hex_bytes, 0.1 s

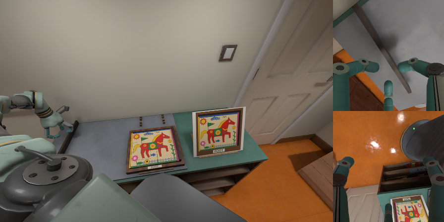R 454 320 -75, 0 100 0, -85 0 52, 142, tips 0 -82 147, 71 41 147, -71 41 147. L -602 573 438, 0 100 0, 99 0 16, 40, tips 0 28 133, 24 -14 133, -24 -14 132. Base. Camera 1418, 0 68 74, 100 0 0

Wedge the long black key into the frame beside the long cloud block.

8008008008008008000008008008008008008008008008007F9803859800800800B88800800800800800800800800800800800800
